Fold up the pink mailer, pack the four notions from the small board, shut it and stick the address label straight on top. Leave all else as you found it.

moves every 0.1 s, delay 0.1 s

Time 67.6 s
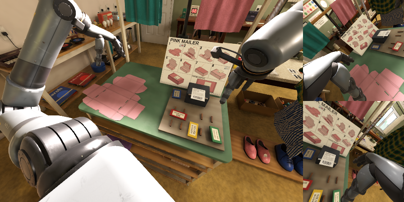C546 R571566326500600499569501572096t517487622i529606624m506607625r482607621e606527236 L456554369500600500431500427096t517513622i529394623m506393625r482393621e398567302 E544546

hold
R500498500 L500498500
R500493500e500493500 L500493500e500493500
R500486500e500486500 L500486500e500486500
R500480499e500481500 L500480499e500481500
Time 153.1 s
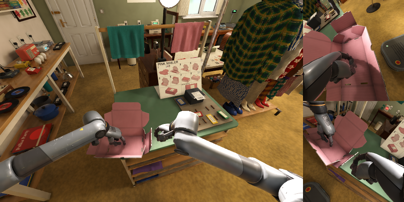C543 R514629315492595470467526591000t535577595i529610620m506540565r487538560e603601265 L444652327470594486414467461000t535423594i530390621m506460565r487462560e384585258 E494543

hold
R476493502 L500501497i501495498
R455485502 L500491498
R462487501 L500480502
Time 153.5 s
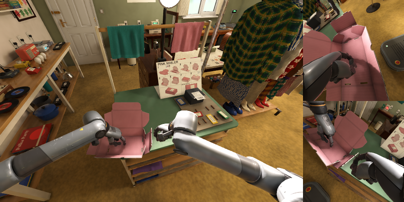C543 R510628315492595470467526591000t535577595i529610620m506540565r487538560e599602268 L444652326469594485415465461000t535423594i530387619m506460565r487462560e384585257 E494543

R480494499 L497472500i500503502
R494498498 L485464490i500505502
R499499499500499500500 L471462481500499499500
R495503502500494499500 L468478475504497491500
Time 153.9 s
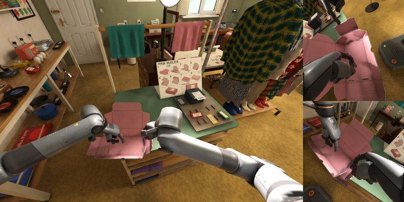C543 R499624315493595470467526591000t535577595i529610620m506540565r487538560e591604276 L442640324466593484416463461000t535423594i530387620m506460565r487462560e381579256 E494543

R487506504501488497500 L472497473507494482500
R479510507501480494500 L476511471510492477500
R474513509501475493500 L479516471511492475500
R473514509501473493500 L481518472511492476500
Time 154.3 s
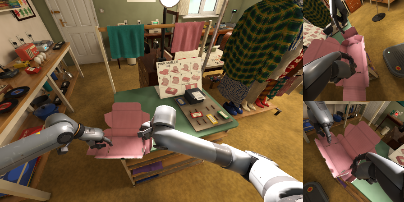C543 R495626317503595470453528584000t535577595i529610620m506540565r487538560e587603282 L431637314489599492413486453000t535423595i530390620m506460565r487462560e372562234 E494543

R474514508501474493500 L481519475511491477500
R476518508501478494500 L481519475511491477500e510528447
R478524507502481495500 L479519473512491476500e522557435
R482533506501488497500 L479519472511492476500e531561442
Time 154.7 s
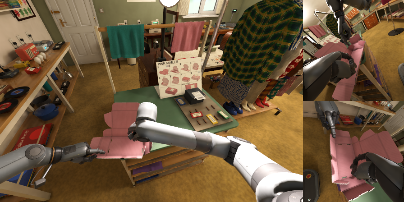C543 R484633321524594476429533561000t535577595i529610620m506540565r487538560e575599293 L424644303524597509421525444000t535423595i530390620m506460565r487462560e373558214 E494543

R488542506 L484518474510493478500e534554459
R495539505 L492513484507496486500
R499529502 L498506494503498494500
R501516500
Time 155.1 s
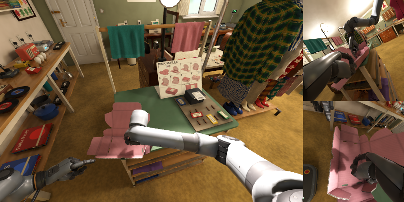C543 R479649324529593480423536554000t535577595i529610620m506540565r487538560e570600294 L418651293549583526439554443000t535423595i530390620m506460565r487462560e385579195 E494543

R501507500
R500501500
hold
hold
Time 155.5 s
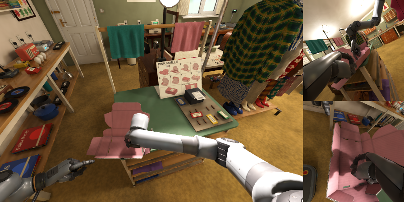C543 R478653324528594480423535554000t535577595i529609620m506540565r487538560e570601293 L418651293550582527440555443000t535423595i530390620m506460565r487462560e386580195 E494543

hold
Ri500501500 L501500500
L502499499
hold
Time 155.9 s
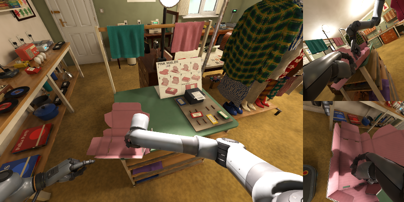C543 R478653324528594480423535554000t535577595i529610621m506540565r487538560e570601292 L418651293550582527440555443000t535423595i530390620m506460565r487462560e386580195 E494543

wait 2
R500502500i500501500
R500504500
R500507500
R501508500
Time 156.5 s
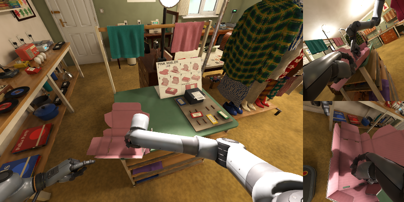C543 R478653324527594480423534554000t535577595i529609621m506540565r487538560e570602293 L418651293550582527440555443000t535423595i530390620m506460565r487462560e386580194 E494543

R501509500
R501509500 L499501501
hold
R502509499
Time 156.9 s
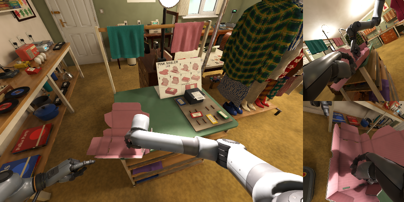C543 R478653324526595481422532555000t535577595i529607622m506540565r487538560e570602292 L418651293550582527440555443000t535423595i530390620m506460565r487462560e385580195 E494543

Ri500504498
Ri500505498
R501509500i501505497
Ri501506497
Ri501507497
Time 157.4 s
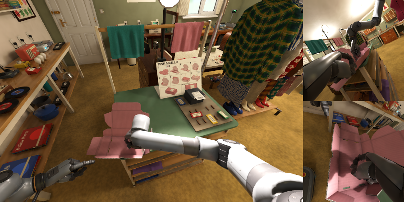C543 R478653324525595482422531555000t535577595i529607621m506540565r487538560e570602292 L418651293550582527440555443000t535423595i530390620m506460565r487462560e385580195 E494543

Ri500505498 L498508502500500499500
R501510499 L495526503501500498500
L493537507502500497500
L496533515e506527522
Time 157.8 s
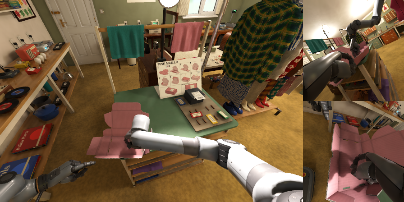C543 R478654324525595482422531555000t535577595i529607620m506540565r487538560e570602292 L417658294552581528441557443000t535423595i530390620m506460565r487462560e387584196 E494543

R502510500i501505499 L497519523498501500500e498515526
R502511499 L495499528494503502500e487499527
R502511499i501506499 L496484529489504504500e479485528
L504479528485505505500e477478531
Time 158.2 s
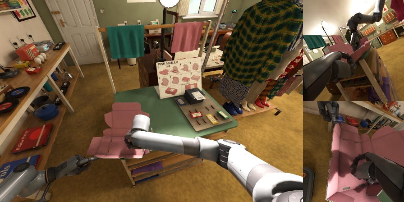C543 R478653325525595482422530555000t535577595i529607621m506540565r487538560e570602292 L415662303552582522439554443000t535423595i529390620m506460565r487462560e386591207 E494543

Ri501507498 L513481525483506505500e479477534
Ri501509497 L521485519482507505500i500499500
Ri501510497 L526489512482507505500
Ri501511496 L527494503483506505500
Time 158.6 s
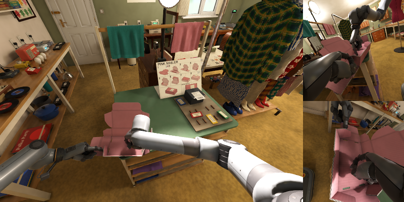C543 R478653325524595482422530555000t535577595i529607622m506540565r487538560e571602292 L422655311546589496429534438000t535423595i529392621m506460565r487462560e378582221 E494543

Ri501510496 L523498497487505504500i500497499
R501511500i501514493 L513501496493503502500
L500503499500500499500
L484502505508496497500i500499500
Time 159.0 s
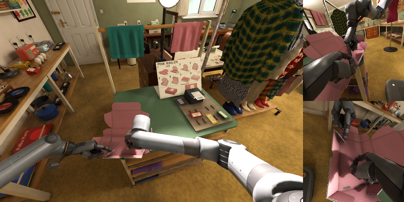C543 R478653324524595482422530555000t535577595i529609622m506540565r487538560e570602292 L430654309541589479425521438000t535423595i530390620m506460565r487462560e375579229 E494543

L473503507514494496500
L470508499516494495500
L474512493515494495500i500501500e509512475
R501509499 L483510493511496497500i500501500
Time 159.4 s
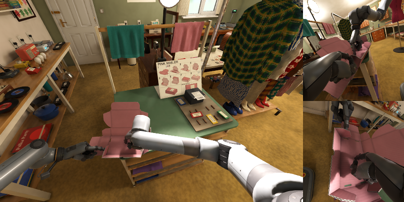C543 R478654324525595482422531555000t535577595i531621616m506540565r487538560e571602292 L420655310548588501431538438000t535423595i530389620m506460565r487462560e378582221 E494543

R501510499i500497501 L491505497506498499500i500501500
Ri500496502 L496503500502499499500
R501511499i499494503
Ri499492504
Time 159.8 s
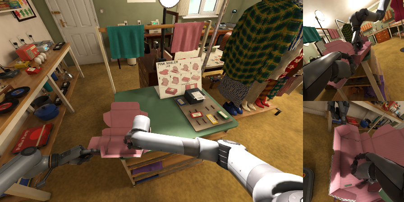C543 R477654324524595482422530555000t535577595i531621615m506540565r487538560e570603292 L416657309550586510434545439000t535423595i530390621m506460565r487462560e380585216 E494543

R502511499i499491504
Ri499490505
Ri499488505
Ri499487506 L500501502
Ri498485506
hold
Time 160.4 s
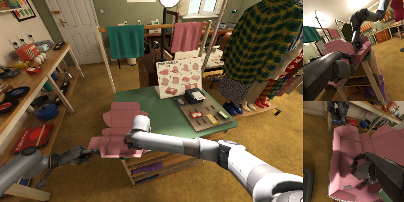C543 R477654325523596483422529555000t535577595i530619617m506540565r487538560e571603291 L417657309550586509434544439000t535423595i530390621m506460565r487462560e380585216 E494543

R504512498i498483506
Ri498482507
Ri498481507 L499500503499500500500
Ri498480507 L491499515491502502500
Ri498482506 L479497532480505505500
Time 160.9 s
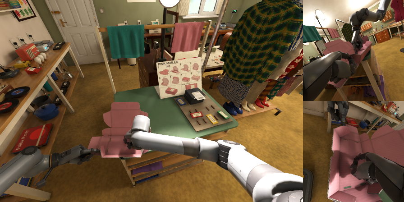C543 R477654325523596483422529555000t535577595i530617618m506540565r487538560e571603292 L416658310550587507434543438000t535423595i530390621m506460565r487462560e380585217 E494543

Ri498482506 L472495542473507507500
R506514498i498481506 L471495544472506507500
Ri498480506 L479496540480504506500
R507513497i498480506 L489498536489503504500
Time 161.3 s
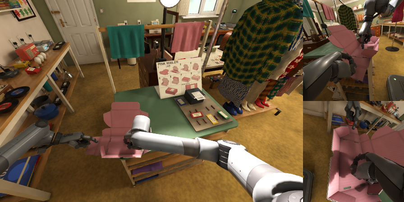C543 R477654325522596483421528555000t535577595i530613619m506540565r487538560e571603291 L405655325541586471426513434000t535423595i530390620m506460565r487462560e380584242 E494543

Ri498479506 L495502532
Ri498478506 L498503531
Ri498478506 L501504534500500501500
Ri498477506 L506504537
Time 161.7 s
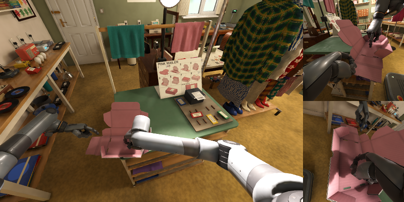C543 R477654325522596483421528555000t535577595i530613619m506540565r487538560e571603291 L402656338539585465425507434000t535423595i530390621m506460565r487462560e387586262 E494543

L520508525
Ri498476506 L532512508e503506497
L522506490502500501500
Ri498477505 L504492479504500501500
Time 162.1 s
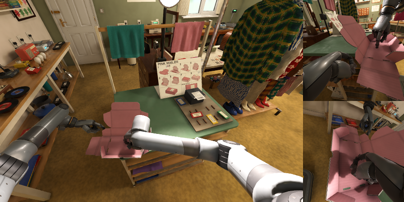C543 R476654325522596483421528555000t535577595i529609621m506540565r487538560e571603291 L411659346538585464425507435000t535423595i530390620m506460565r487462560e395587272 E494543

L500486473506501502500
L508485473509502502500
R507514497 L521488478510502502500
R507513497i499489502 L530492486510503502500
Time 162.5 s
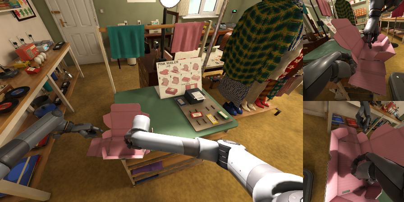C543 R477654325523596483422529555000t535577595i528597624m506540565r487538560e571603292 L414654335534590474423511437000t535423595i529390621m506460565r487462560e384586255 E494543

L533498497510503502500
Ri500501500 L530503506509502501500e500502497
Ri500505500 L521505508505501501500e502503503
Ri501508499 L510504507i500498499
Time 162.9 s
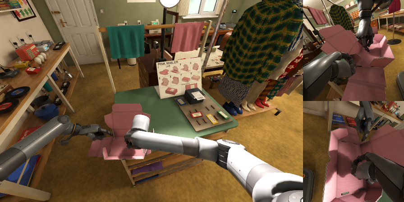C543 R477654325524595482422530555000t535577595i528592624m506540565r487538560e570602292 L426653335531594485421517441000t535423595i529392621m506460565r487462560e381585247 E494543

Ri501510499 L494500499497500499500
Ri501511498 L477496493494499498500i500497499
R505512499i501513498 L466499498491498497500
Ri501514497 L464505508489497497500i500500501
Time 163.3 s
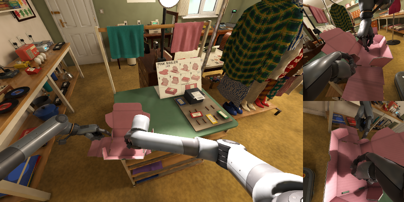C543 R477654325524595482422530555000t535577595i528594624m506540565r487538560e570602292 L421652333532593481421515440000t535423595i530389620m506460565r487462560e380584248 E494543

Ri501515497 L475506510491498498500i500501501
Ri502516496 L490504506496500499500
R503512500 Li500501500
R503512500i502519494
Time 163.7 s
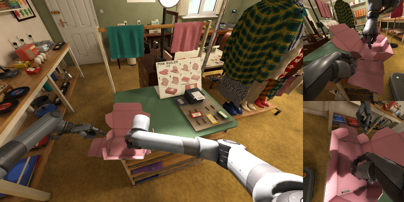C543 R477653324524595482422530554000t535577595i528596625m506540565r487538560e570602292 L413653335535590473423511437000t535423595i530389621m506460565r487462560e382585253 E494543

R502511501i502520493
Ri502521492
R501511501i502521492 L498503502
Ri502521492 L497503502
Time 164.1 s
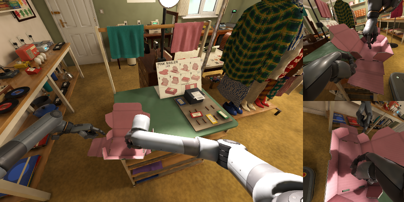C543 R478653324525595482422531554000t535577595i528599623m506540565r487538560e570602292 L413653335535590473423511437000t535423595i530390621m506460565r487462560e382585253 E494543

Ri502517494
Ri502517493
Ri502515494
Ri501513494
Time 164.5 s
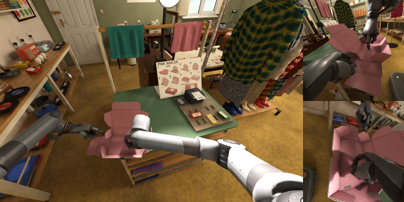C543 R478654324525595482422531554000t535577595i530613619m506540565r487538560e570602292 L412654335535590473423511437000t535423595i530390621m506460565r487462560e382585253 E494543

R501510500498500496500
hold
R501509500i500501500
R501510499i500497502
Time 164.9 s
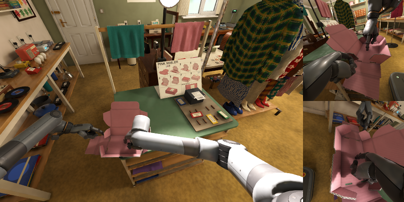C543 R478654324525595482422531554000t535577595i531624614m506540565r487538560e571602292 L412654335535590473423511437000t535423595i530390621m506460565r487462560e383585253 E494543

Ri499494504
R502510499i500496502
R502511499i499490505
Ri499493504 L493503493497495496500
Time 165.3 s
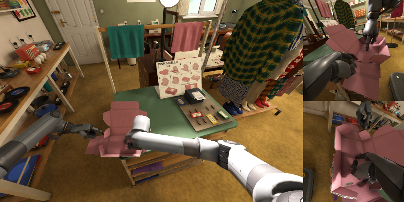C543 R478655324524595482422530555000t535577595i531624614m506540565r487538560e571603292 L412654335535590473423511437000t535423595i530390621m506460565r487462560e382585253 E494543

Ri499487507 L480505479492487489500
Ri498485507 L470506469489481484500
Ri498483508 L467507466489479483500e493499471
R503512498i498482508 L470509470489480483500
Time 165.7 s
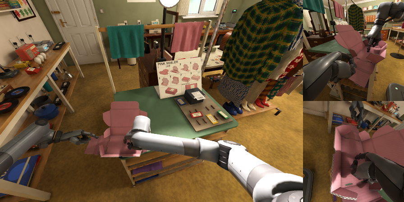C543 R477655325523596483421529555000t535577595i531622615m506540565r487538560e571603291 L404655325555579473440515421000t535423595i530390621m506460565r487462560e381586246 E494543

Ri498482508 L474512479489482484500
Ri498481508 L478515487490483485500
Ri498479508 L479517492490483486500
Ri498478508 L485525495492488489500
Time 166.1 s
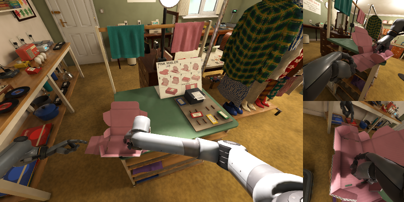C543 R477655325522596483421528555000t535577595i531620616m506540565r487538560e571603291 L394659317578560481467512406000t535423595i530390621m506460565r487462560e381589239 E494543

Ri498477508 L496536499497494495500
R506513497i498476508 L514533502
L531515502
Ri497476508 L531498501e493497476
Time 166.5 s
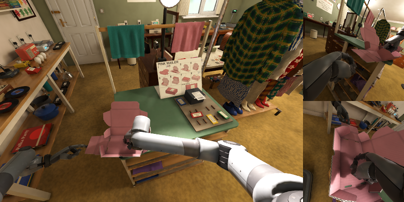C543 R477654325522596483421528555000t535577595i530617617m506540565r487538560e571603291 L396671316584552485477510403000t535423595i530390621m506460565r487462560e388596245 E494543

Ri497475508 L517489499
Ri497474508 L503480501
L498469502
Ri498478505 L501461503502504503500
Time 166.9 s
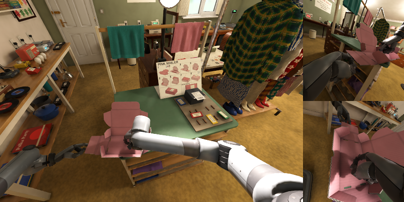C543 R476654325522596484421527555000t535577595i530610621m506540565r487538560e571603291 L402665316583553485476510403000t535423595i530390621m506460565r487462560e385594237 E494543

L508456505505512508500
R508514497 L516457509508517513500e484470500
Ri498481504 L524462510510519515500e486471505
L532470510510520515500
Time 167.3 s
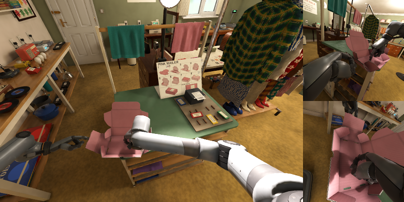C543 R477654325522596484421528555000t535577595i529607622m506540565r487538560e571603291 L406647318571566476457513411000t535423595i529391621m506460565r487462560e378582233 E494543

L538477511510520514500
R507514497i499487503 L540486510509517514500
L540495508508512514500i500499499
L535502506507510514500
